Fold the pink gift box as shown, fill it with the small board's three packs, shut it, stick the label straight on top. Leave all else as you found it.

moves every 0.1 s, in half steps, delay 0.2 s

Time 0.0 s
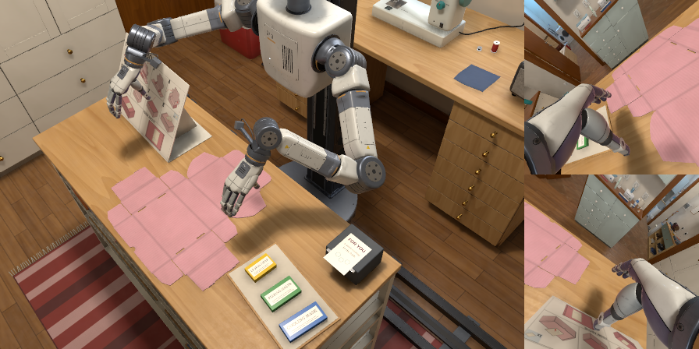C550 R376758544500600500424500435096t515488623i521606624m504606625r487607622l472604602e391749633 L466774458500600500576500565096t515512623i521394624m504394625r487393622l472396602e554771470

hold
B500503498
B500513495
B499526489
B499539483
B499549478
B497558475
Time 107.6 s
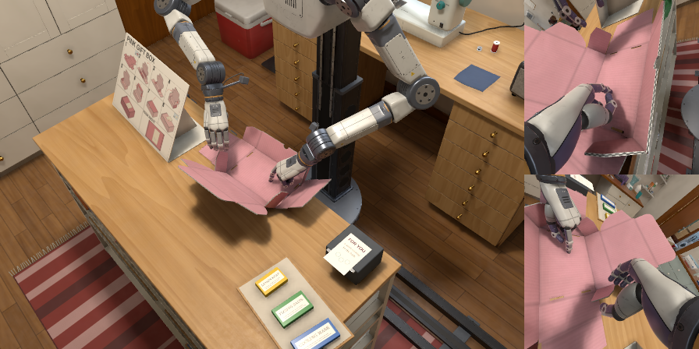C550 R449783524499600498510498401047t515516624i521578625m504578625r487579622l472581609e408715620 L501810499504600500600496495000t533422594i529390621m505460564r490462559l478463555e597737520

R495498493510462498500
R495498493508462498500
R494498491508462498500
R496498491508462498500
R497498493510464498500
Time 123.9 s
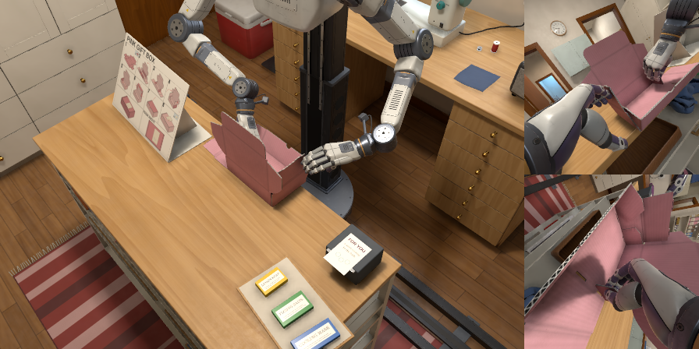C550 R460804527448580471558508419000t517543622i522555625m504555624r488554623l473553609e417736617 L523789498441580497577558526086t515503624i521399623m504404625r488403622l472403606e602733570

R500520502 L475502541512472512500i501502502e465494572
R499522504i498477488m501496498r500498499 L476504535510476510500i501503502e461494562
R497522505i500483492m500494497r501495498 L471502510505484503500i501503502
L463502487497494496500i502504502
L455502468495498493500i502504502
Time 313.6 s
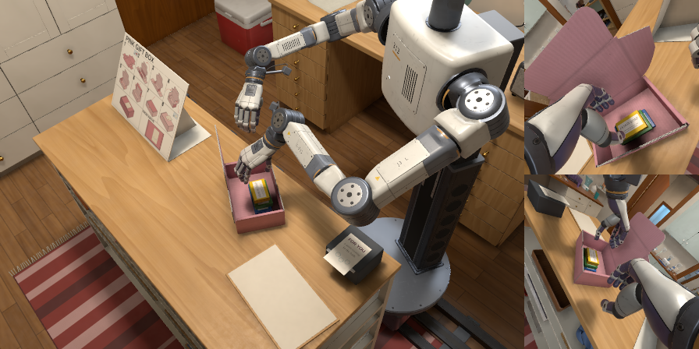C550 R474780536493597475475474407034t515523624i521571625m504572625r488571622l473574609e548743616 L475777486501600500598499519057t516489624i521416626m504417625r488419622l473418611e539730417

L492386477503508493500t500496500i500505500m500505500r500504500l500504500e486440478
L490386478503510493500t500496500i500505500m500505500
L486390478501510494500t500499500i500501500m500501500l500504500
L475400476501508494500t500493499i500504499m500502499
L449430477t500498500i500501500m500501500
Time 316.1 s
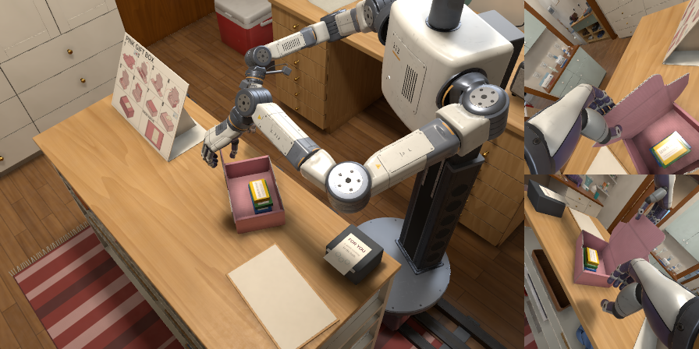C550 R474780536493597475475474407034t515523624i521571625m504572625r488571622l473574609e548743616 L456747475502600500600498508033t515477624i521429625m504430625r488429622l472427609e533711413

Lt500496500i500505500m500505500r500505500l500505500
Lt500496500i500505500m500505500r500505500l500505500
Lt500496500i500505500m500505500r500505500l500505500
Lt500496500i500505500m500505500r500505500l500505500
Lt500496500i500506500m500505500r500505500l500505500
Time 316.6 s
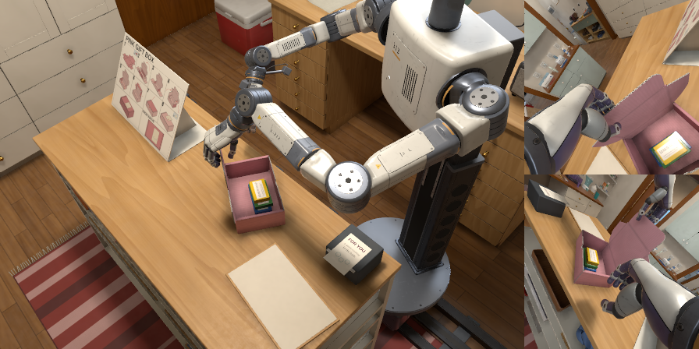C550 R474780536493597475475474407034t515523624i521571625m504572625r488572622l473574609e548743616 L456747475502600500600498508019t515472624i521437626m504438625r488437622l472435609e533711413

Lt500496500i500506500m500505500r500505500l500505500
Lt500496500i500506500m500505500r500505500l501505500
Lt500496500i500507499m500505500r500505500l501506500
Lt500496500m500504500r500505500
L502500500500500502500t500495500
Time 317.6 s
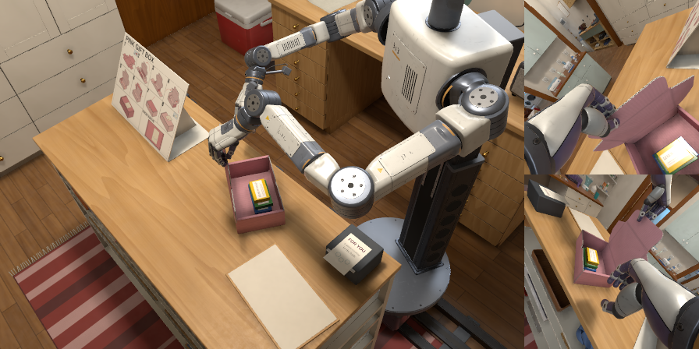C550 R474780536493597475475474407034t515523624i521571625m504572625r488571622l473574609e548743616 L457747475489599498599511508000t515463624i521448625m504449625r487452623l472451609e535713411

L522510506491500538500r501504498
L522512506491500538500r501503499
L521514504493500538500
L519518504493500538500
L517520505493498536500e516532499
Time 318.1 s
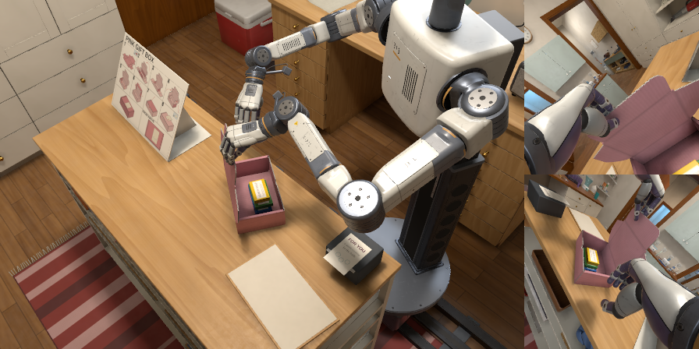C550 R474780536493597475475474407034t515523624i521571625m504572625r488571622l473574609e548743616 L462748476457590491590544506000t515462624i521449626m503450625r487451622l472450610e539719405

L517524503491498536500e515532501
R498502500 L515526503491500538500m501503499r501504498l502503499e515534503
L513530504491500538500e516538507
L511532502493498536500e514536510
L509534502493498536500
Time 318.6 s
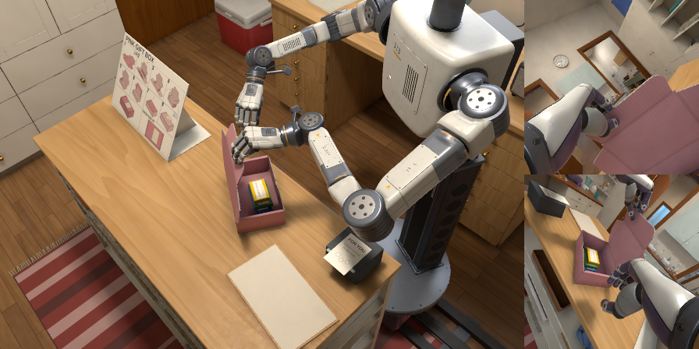C550 R474780536493597475475474407034t515523624i521571625m504572625r488571622l473574609e548743616 L466749477430570486571571501000t515462624i521448626m504450625r487451622l472450610e544726404

L506536501493498538500
L504536501493500538500
L504534501493500538500
L502534502491500538500e503526528
L502534502493498536500
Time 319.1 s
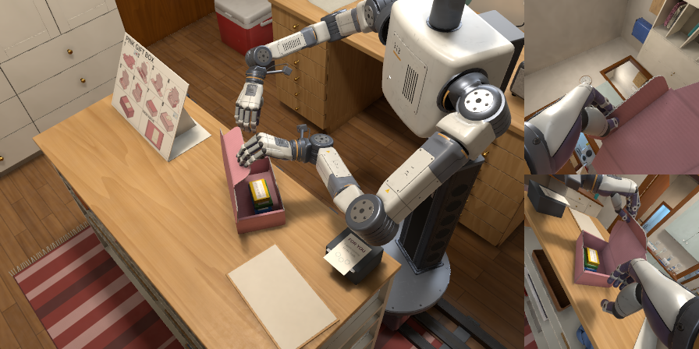C550 R474780536493597475475474407034t515523624i521571625m504572625r488572622l473574609e548743616 L468753477413546483547588497000t515461624i521448626m504449626r487451622l473451610e547735407

L500542502493500528500t501489496i500510496m500504498l500500499
L496552501496500519500
L487556498498500511500
L483548497
L492520500
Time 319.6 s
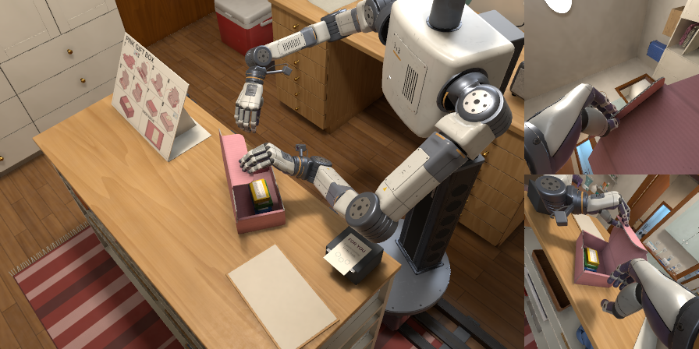C550 R474780536493597475475474407034t515523624i521571625m504572625r488572622l473574609e548742616 L469761477403517481519598491000t516463624i522448626m504449625r488452622l473452608e548741413

L500494502e497492493
L503476504502500487500e494482481
L500470502503500483500e494478477
L500472500503500483500
L498478500501500485500t500491497i498508497m500503499r500502499l500499500
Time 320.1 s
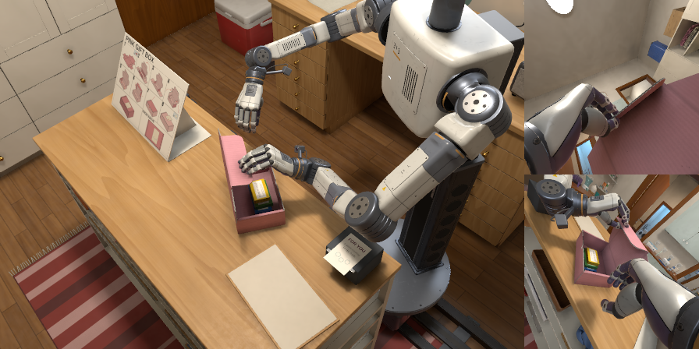C550 R474780536493597475475474407034t515523624i521571625m504572625r488571622l473574609e548743616 L469760477404519481521597492000t516462624i522448626m504449625r487452622l473452608e548742414

L498488500502498489500t500497499i499502499m500501499r500501500
Lt500501500i500499500m500499500r500499500
Lt500504500i501497500m500496500r500496500l500497500
Lt500505500i501494500m500495500r500495500l499495500
Lt500514500i501483499m500486499r500480499l500483501
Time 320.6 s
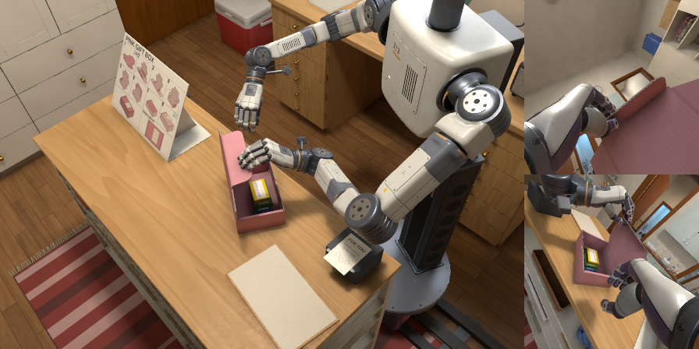C550 R474780536493597475475474407034t515523624i521571625m504572625r488571622l473574609e548743616 L469756477406528481530595494001t516463624i522446626m504448626r487451622l473451608e548739411

Lt500510500i500483499r500486499l499484501
Li499489499m500489500r501492499
Lt499501500i499498500r501495500l500492500
Li499502500r500496500l501495500
hold
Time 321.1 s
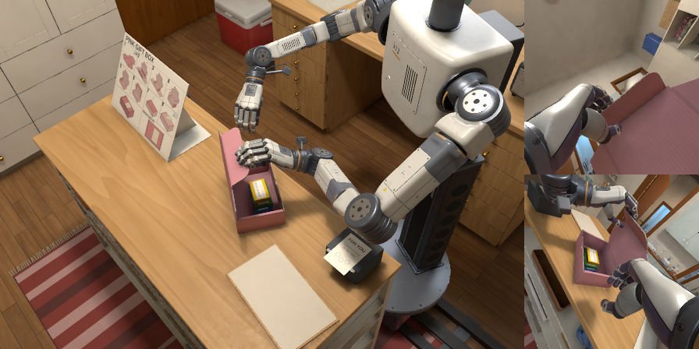C550 R474780536493597475475474407034t515523624i521571625m504572625r488571622l473574609e548743616 L469756477406528481530595494030t516475624i522428625m503432625r488434621l472433609e548739411

hold
hold
Li500502500e512512498
Le534540498
L500502500e555562500
Le564568506
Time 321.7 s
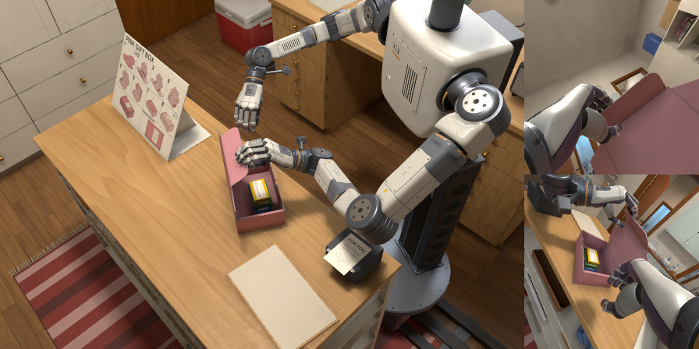C550 R474780536493597475475474407034t515523624i521571625m504572625r488572622l473574609e548743616 L469756477406528481530595494030t515475624i521430625m503431625r487430621l473429609e548739411

Le566566514
Le567564520
Le566560528
Le568558536
Le565552542
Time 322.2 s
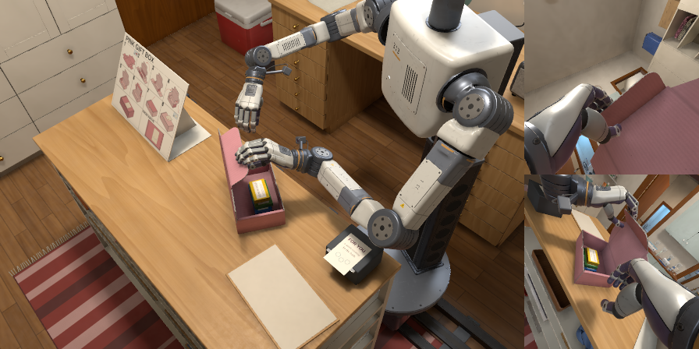C550 R474780536493597475475474407034t515523624i521571625m504572625r488572622l473574609e548743616 L469756477406528480530595494030t515475624i521430625m503430625r487430621l473428609e563755413

Le566550548
Li499501500e564544555
Le561540562
Le552530557
hold
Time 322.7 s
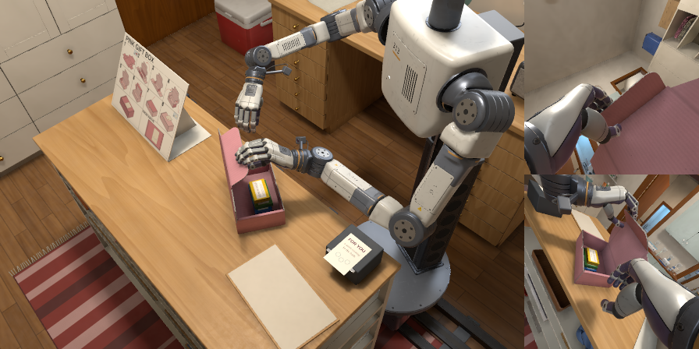C550 R474780536493597475475474407034t515523624i521571625m504572625r488571622l473574609e548743616 L469756477406528481530595494030t515475624i521430625m503430625r487430621l473428609e579768424

hold
hold
R489494496497508494500 L527494505i501502500e525508501
R479484496491516487500 L554486508500502498500t500502500i501499500m501498500r500498500l500498500e549512499
R470476493488524482500 L565482502500504490500e562512494
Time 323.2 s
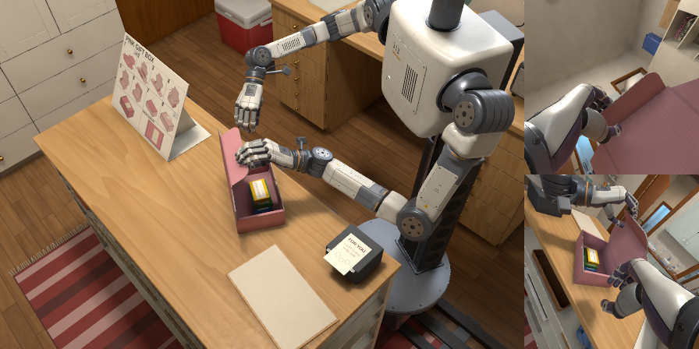C550 R474780536493597475474474407034t515523624i521571625m504572625r488571622l473574609e548743616 L469756477406528481529595494030t515475624i520431626m503430625r487430621l473428609e586772432

R468472492488528480500 L552484486500506480500l500498500e557508487
R464474491488530478500 L535490471502508469500i500499500e545504481
R461474489485530476500 L523494463503510465500e528498466
R462474491485530476500 L519496462503512463500e506488446
R464474491487530476500 L517496462503512463500e486478429
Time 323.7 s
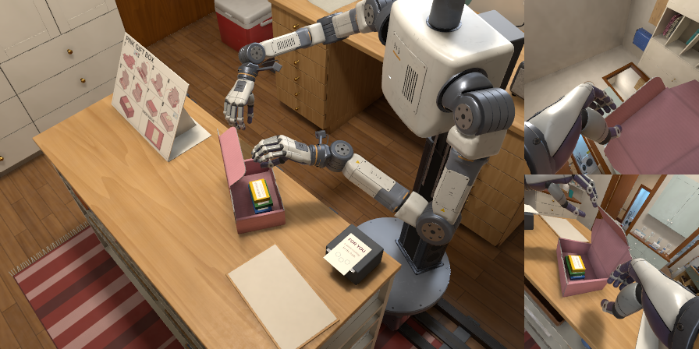C550 R467774534502594467453472416034t515523624i521571625m504572625r488571622l473574609e544743613 L481754476410540484541591493033t515477624i521429626m504429625r487428621l473426609e598774430

R464472493488530478500 L517496462503512461500
R464472491486530478500 L517498462503512461500
R462474491486530478500 L517500462503512461500
R462474491485530476500 L517498462503512461500
R464474491485530476500 L517498462502512459500
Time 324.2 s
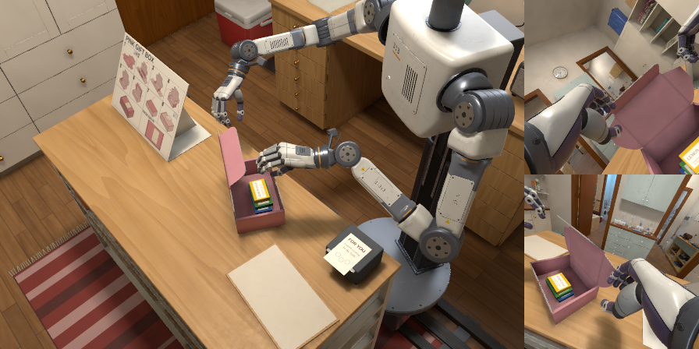C550 R457767531511587452426475438034t515523624i521571625m504572625r488572622l473574609e539744610 L487754465428569495570571489033t515477624i521429626m504429625r487428621l473426609e596769413

R466474492488530478500 L515500462503512461500
R466474492488528478500 L515500462505512460500
R468474492488526480500 L515500462505510460500
R472480493488522482500 L509498462505510460500
R479486496491518487500 L499500464505510462500
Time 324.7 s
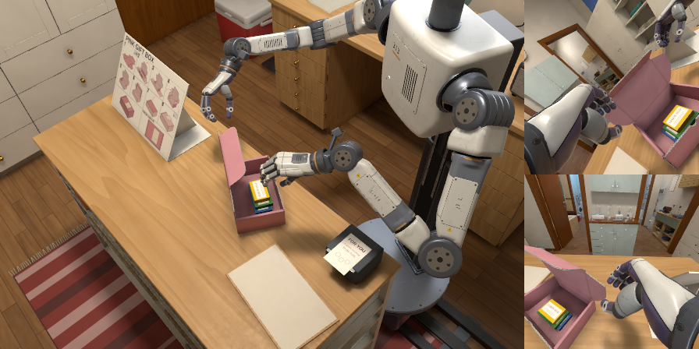C550 R449760529514579441410485459034t515523624i521571625m504572625r488572622l473574609e534744607 L491754457452588502586547483033t515477624i521429626m504429625r487428621l473426609e588758397

R487492498497510493500 L483502463517504470500
R496498499500504498500 L467504466529496482500
L452504464536490487500
R502500500 L447504465539488489500
L442504464539488489500
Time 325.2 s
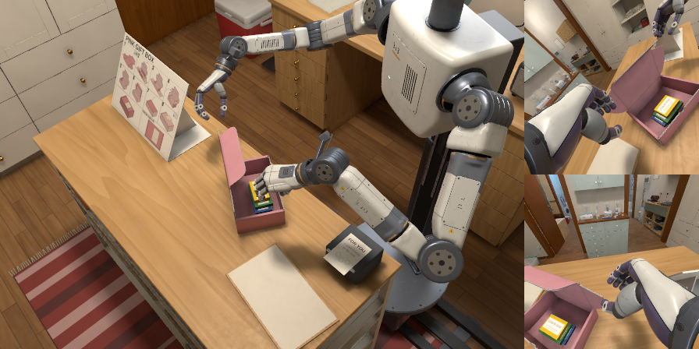C550 R445757527513574435405492471034t515523624i521571625m504572625r488571622l473574609e531744605 L489755448478596517596524484033t515477624i521429626m504429625r487428621l473426609e583749389

L441508467537488491500
L440508465537488491500
L443508466537490489500
L445506466537490489500
L449506469533490492500
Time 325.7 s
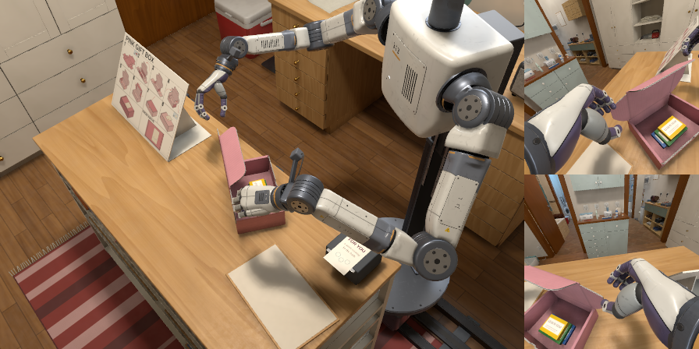C550 R445757527513574435405492471034t515523624i521571625m504572625r488572622l473574609e532744605 L475756440485587546599517500033t515477624i521429626m504429625r487428621l473426609e580749390

L456508474529490492500
L468504480521492494500
L482502489
L493500495504498499500
L500500500
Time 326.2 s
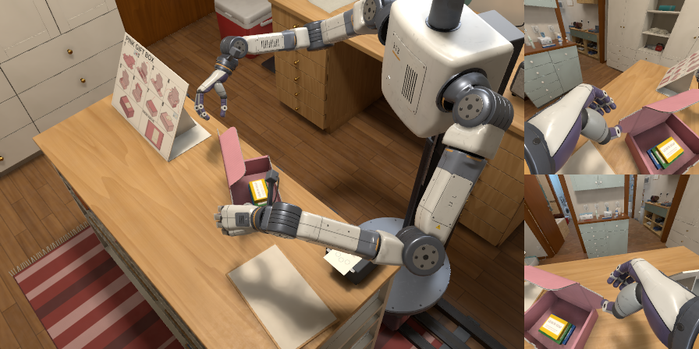C550 R445757527513574435405492471034t515523624i521571625m504572625r488572622l473574609e532744605 L464757434487574565599508510033t515477624i521429626m504429625r487428621l473426609e573749394

hold
hold
hold
R504516487i500501500r500498500l500498500 L499516515i500501500r500502500l500502500
R507530474498500502500t500504499i500499500m500499500 L495530527498500502500t501496499i500503499m500502499
R510540466t500502500i500498500m500498500 L495540538t500501500i500501500m499500500
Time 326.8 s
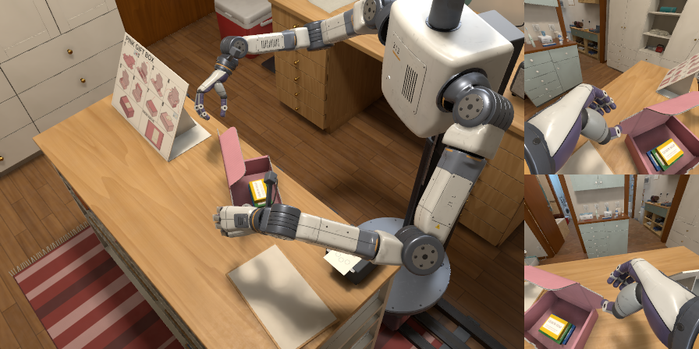C550 R445757527513574435405492471034t515523624i521571625m504572625r488572622l473574609e532744605 L464757434487574566599508511033t515477624i521429626m504429625r487428621l473426609e573749394

R506538468t500504500i500499500m500499500 L493538536498500502500t501496500i500503500m500501500
R506538468500500502500t500508499i500496500m500498500 L495540536498500502500t501491499i500505499m500502500
R507536470501500504500t500501500i500499500m500499500 L494536534501500504500t501487497i499507498m500504499
R506524480t500496500 L498524521t500503501i500498500m500501500
Rt499495501 Lt499508502
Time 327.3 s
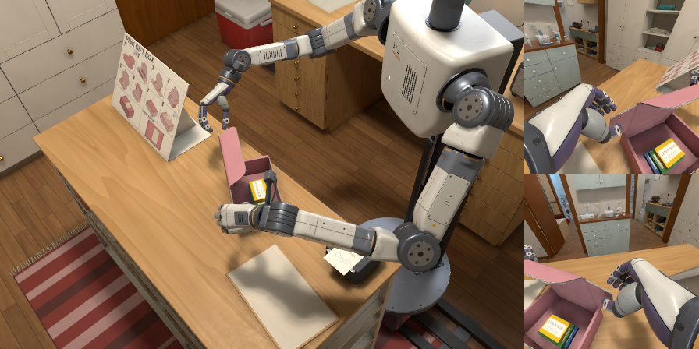C550 R447765520512574434405490471027t515528624i521569625m504570625r488570622l473572609e533749601 L462766442485574565599510511026t515472624i521433625m504430625r487430621l472428609e573753399

hold
Rt500503500i500497500m500496500r500495500l500495500 L500500500t500497500i500503500m500504500r500505500l500505500
Rt500505500 Lt500495500i500503500
Ri500497500m500496500r500495500l500495500 Lt500495500i500504500m500504500r500505500l500505500
Rt500504500i500497500m500496500r500495500l500495500 Lt500496500i500503500m500504500r500505500l500505500
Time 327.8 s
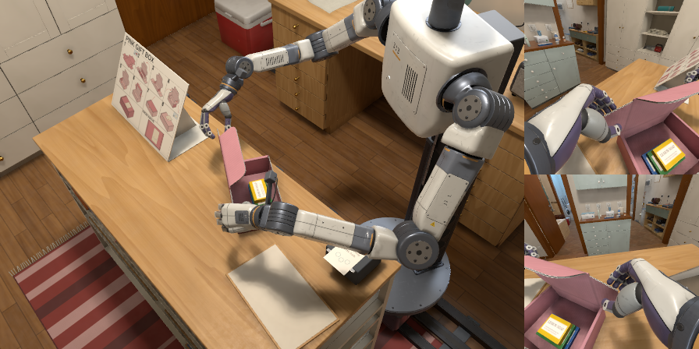C550 R447769518511574434405489471028t515525624i521568625m504568625r488568622l473571609e534751599 L462769445485574565599511511027t515474624i521432625m504432625r487431622l472429609e573754401

Rt500503500i500497500m500496500r500495500l500495500 Lt500496500i500504500m500504500r500505500l500505500
Rt500503500i500496500m500496500r500495500l500495500 Lt500496500i500504500m500504500r500505500l500505500
Rt500504500i500496500m500496500r500495500l500494500 Lt500496500i500504500m500504500r500505500l500506500
Rt500504500i500496500m500496500r500495500l500494500 Lt500496500i500504500m500504500r500505500l500506500
Rt500504500i500496500m500495500r500495500l500494500 Lt500496500i500504500m500504500r500505500l500506500
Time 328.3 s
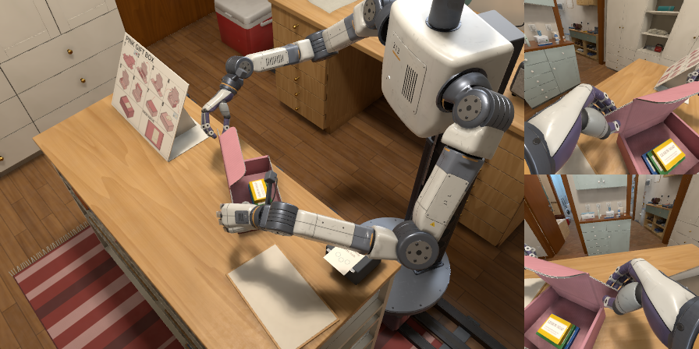C550 R447768518511574434405489471016t515532624i521563625m504561625r488560622l472562609e534751599 L462769445485574565599511511012t515466624i521439625m504439625r487440622l472438609e573754401

Rt500504500i500496500m500495500r500495500l500495500 Lt500496500i500504500m500504500r500505500l500505500
Rt500504500i500496500m500495500r500496500 Lt500496500i500504500m500505500r500504500
Rt500504500i500496500m500495500 Lt500496500i500505500m500505500
Rt500504500i500496500 Lt500498499i500501500m500500499r500502500l501501500
Rt499500500i500495500m501500500 Lt500492497i500503498m500500499
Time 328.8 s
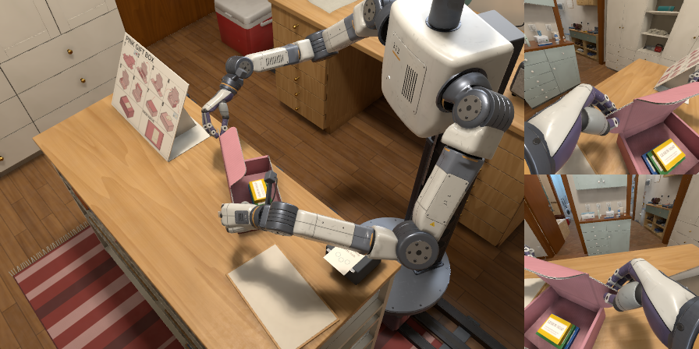C550 R447768518511574434405489471003t515538624i521556625m504554625r487552622l472553610e534751599 L462769445485574565599511511001t515461625i521444625m504446625r487448622l472447609e573754401

Rt500505498i500498499m500499499r500497500l500497500 Lt501487495i499505498m500501499
Rt501511496i499496498m500497498 Lt501486495i499506498m500503499r501503499
R502502500500502500500t501516494i499494497m500496498 L502500502500496500500i499507498l500501500
R510502500498516500500t501514495r501497499 L511500504500484500500t501487495m500504498
R521502502498530500500i500493497 L520502506500470502500i500507497
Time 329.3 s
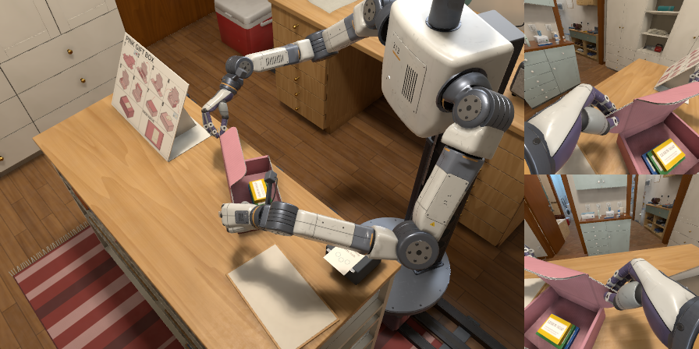C550 R447768518511574434405489471000t515539624i521554625m504553625r487550622l472551610e534751599 L462769445485574565599511511000t516459624i521445625m504446625r487449622l473447609e573754401

R531502500498538502500m500496498 L527502511500462502500
R530502498498540502500 L527502515500460502500
R529502494496540503500r500497498 L523502516500460502500
R527502491496542501500 L522502520503460504500
R528502486496542501500 L521502523503460504500
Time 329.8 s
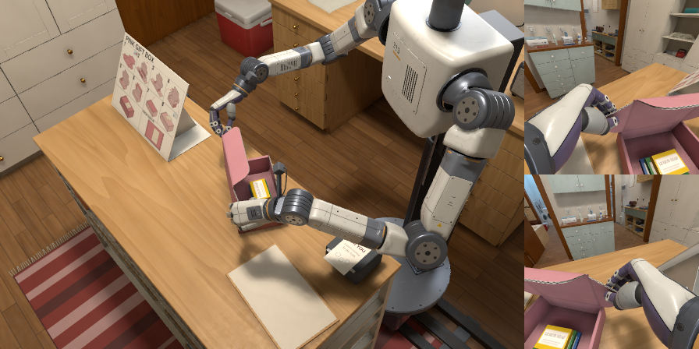C550 R451769518494574433401487494000t515540624i521554625m504552625r488550622l472550609e544756600 L466769446469574560593512534000t515459624i521446625m504447625r488449622l473448609e581761406

R528502485496540501500 L519504527502460502500e524534573
R527504481496540501500 L515504528502460502500e514522554
R523504479496540501500 L514504530503460504500e506514540
R520502476496540501500 L510502531505460503500e497510537
R519502474498540500500e533524418 L506502531504460501500t501488496i499510497e484504534
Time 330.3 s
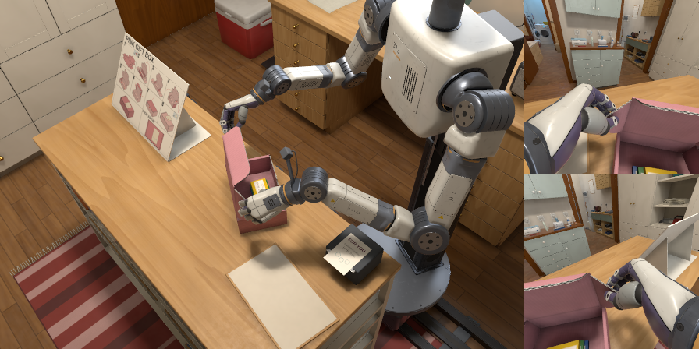C550 R457769517470572437405486529000t515540624i521555625m503552625r487549621l472550609e559770583 L471769449448572546576514564000t515459624i521444625m504447624r488450622l473448609e589770422

R517502472498540498500i499490496r501500500e513512440 L502502534504460499500e473500532
R513502471498540498500i499491497e498506456 L501502535502460500500e464496527
R508502470496540499500e486504458 L499504535502460500500e456492527
R508504470496538499500e479502463 L496504531502464500500i500511496m500502500e458492535
R505502471498524500500t499512496m501498500r499501500e475500474 L493504530502476500500e468496537
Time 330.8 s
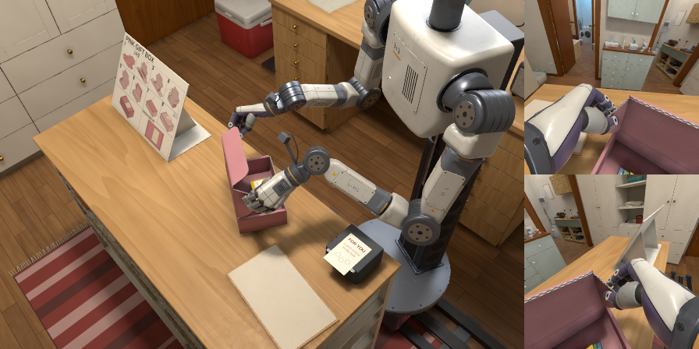C550 R460769512450571450421487561000t516541624i521557626m504551624r488547621l472550609e566775565 L472769455434570526548513587000t516458624i521442626m504447624r488452621l473448609e585771430

R501502473500510500500e477500486 L491504528t498489496
R499504482e485498495 L492502520
Re492498502
R498504500500494498500t496511496i500488496 L498504502502508498500t496491496
R498504511500488498500 L501504494500512498500
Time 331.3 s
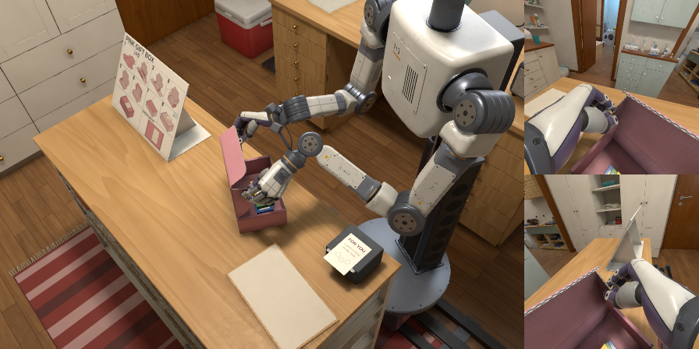C550 R461769508440570460435488575000t518541624i521559626m504552625r488548621l472550609e561775559 L471769459429569513530512595000t518457624i521439627m503447625r488452621l473448609e579770436

R494504513500482498500 L500504490500518498500e506494448
R494504511502476500500 L500502490500524500500e503486428
R494502511502474500500 L498502488500528498500t495490496m501502499e504484428
R494502511502474500500 L498502488498528498500
R492502510502474500500i499488496 L498502488498526498500e517492460
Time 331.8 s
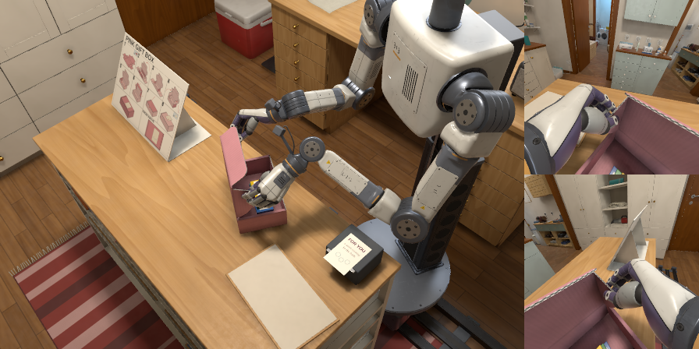C550 R461769511445570455428488569000t517541624i521558626m504552625r487548621l472550609e561774567 L472769456431570520538512591000t517458624i521441626m504448625r488452621l473448609e580769427

R490502512502474500500 L496502489498526498500e517492462
R490502512500474500500 L496502489500526498500e512488457
R490502510500474500500 L493502487500526500500
R488502510502472500500 L493502485498530500500
R486502513502470500500t497509496i499491496m500499499 L491502485498532498500t497493497i499509497m500501499
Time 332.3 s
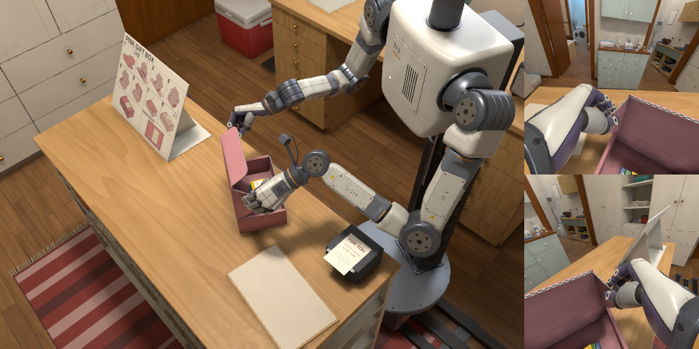C550 R459769513456571445415487551000t517541624i521557626m504551625r487548621l472550609e558770581 L472769453437571533557513581000t517458624i521442626m504448625r488452621l473448609e583767416

R490502510502478500500t499503499i500497499 L494502489498522498500t499497499i500503499
Rt500499500i500501500m500501500r500501500l500501500 Lt500501500i500498500m500499500r500499500l500499500
Rt500497500i500504500m500503500r500504500l500504500 L498502500t500503500i500496500m500497500r500496500l500496500
Rt500495500i500505500m500505500r500506500l500505500 Lt500505500i500494500m500495500r500494500l500495500
Rt499484500i500514500m500516500r500520501l500517500 Lt499516500i500486499m500486500r500481501l500485500
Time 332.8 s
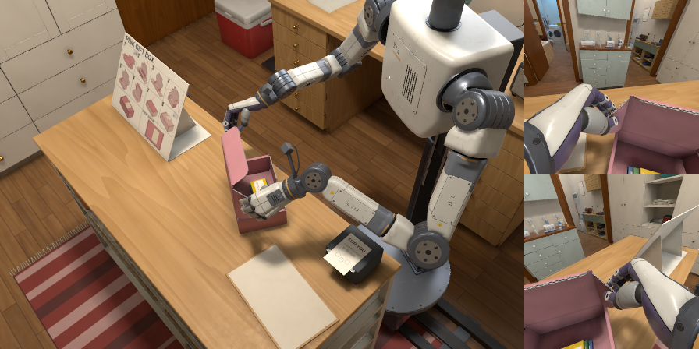C550 R458769515467571438407486534000t517540624i521557626m504552625r487549621l472550609e553763593 L471769451445571543572514568000t517459624i521441626m504447625r488451621l473448609e584762406

Rt499487500i500512500m500515500r500517501 Lt499514500i500491499m500486500
Ri500506500l500509500 Li500496500m500490501r500489500
Rr500504500l500507500 Lr500495500l500493500
Ri500498500
Li500501500
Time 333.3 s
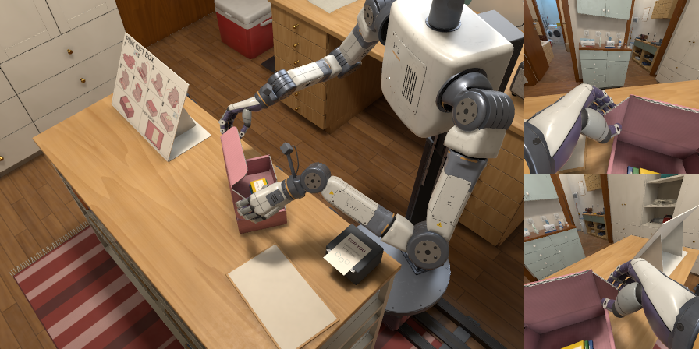C550 R458769515467572438407486534030t516525624i521571626m504569625r487568622l472567610e553763593 L471769451445572543572514568029t515475624i521429625m504431625r488432622l473433609e584762406

hold
hold
R510478519t499488500i500512500m500511500r500512500l500512500 L518478486t500512501i500488500m500488500r500489500l500488500
R519460535500498502500t499480500i500520500m500517501r500520500l500517500e504474544 L532460476500502502500t500520501i500480500m500481500r500484500l500483499
R519456535502490508500t500483500m500517500l501514499e505462560 L532456474497510505500t500517500
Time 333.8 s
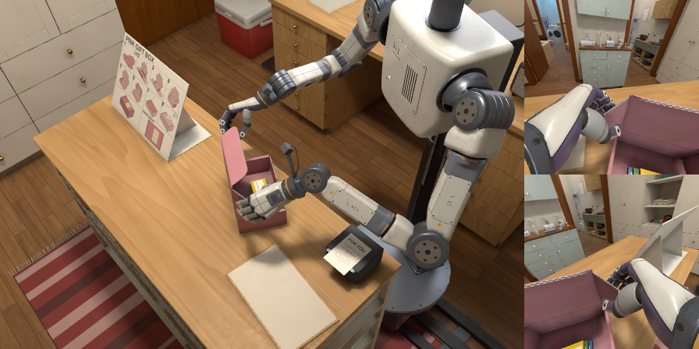C550 R458769515467571438407486534031t515524624i521570626m504570625r487570622l472573610e553763593 L471769451445572543572514568031t515476624i521430626m504430626r488429622l472427610e584762406

R512468522502480512500 L519468484494520509500m500491499r500490500
R502480510503472516500l501503499 L504480491490528514500
R494490503503468518500 L497490496491532516500m500499500
R492496500502466520500 L494492499489534516500
R494494499502466520500 L496492499489534516500
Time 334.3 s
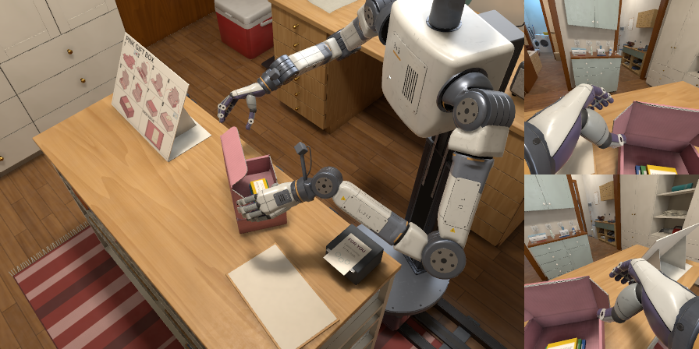C550 R461760521469570435405477520070t515505624i521589626m504589625r487590622l473590609e554755606 L476761447446570547579523557069t515495624i521411626m504411625r488411622l472411609e589757396

R496492499504466520500 L496492499489534516500e501452451
R496490499504466520500 L496492499489534518500e496448450
R493492497502466520500 L493492497489534518500e489442451
R493492497502466520500 L494494499491534516500e483440456
R493492497504466520500 L494492499491534516500
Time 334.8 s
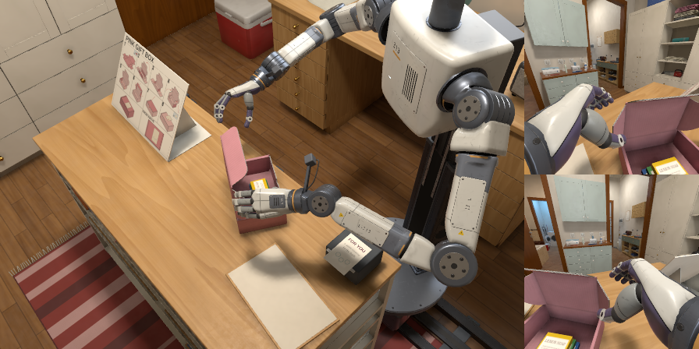C550 R460759521478567429408461491070t515504624i521589626m504589625r487590622l473592608e548739618 L475759447451567556587540528070t515496624i521411626m504411625r488410622l472411609e590747384

R494492499504466520500 L494492499489534516500
R494492501501468518500 L494492499489532516500
R492492502501470518500 L493492497491530516500
R494492501503470518500e460450493 L496492499490532514500
R496494499503468518500 L496492499489532516500
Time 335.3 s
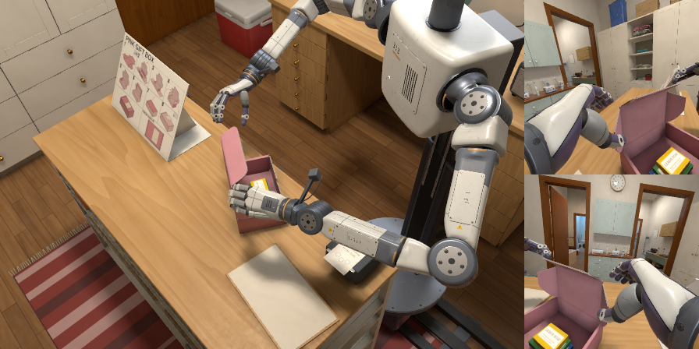C550 R459757520487566426423447466070t515504624i521589626m504589625r487590622l473592608e535717624 L474757447459566563585553499070t515496624i521411626m504411625r488410622l472411609e584730374

R498494498504466520500 L494490499489534516500
R495492497504466520500 L494492501489534516500
R495492495504466520500 L494490499489534516500
R493492495504466520500 L494494501489534514500
R493492497504466520500 L494492501489534514500
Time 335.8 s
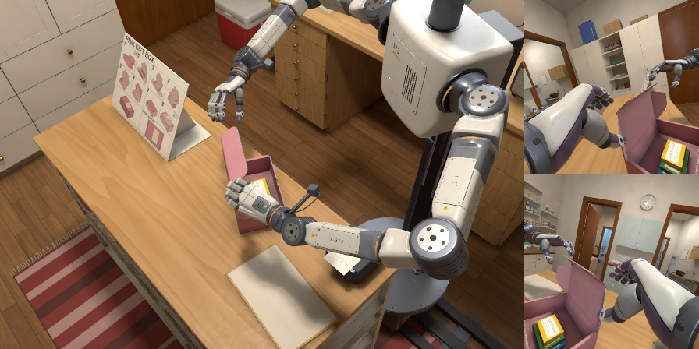C550 R457755520497567426445437445070t515504624i521589626m504589625r487590622l473592608e526710621 L473755447467567567572563472070t515496624i521411626m504411625r488410622l472411609e572709371

R493492497504464520500 L494492503489534516500
R495492497504466520500 L494492501489534516500
R495492495504466520500 L494492501489534516500
R495492495504466520500 L494490499489534516500
R493492497504466520500 L494494501489534516500
